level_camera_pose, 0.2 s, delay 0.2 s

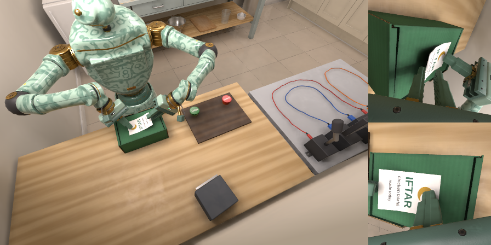R -266 653 401, 43 89 -12, -72 26 -64, 0. L -166 633 435, -78 60 -17, -57 -79 -22, 16. Base. Camera 752, -3 84 54, 100 3 0
R433663350543589488428526436000 L459658359422560483443421478016 B500500500

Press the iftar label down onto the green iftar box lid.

R434664350543590488428526436000 L459656358437576483429435472000
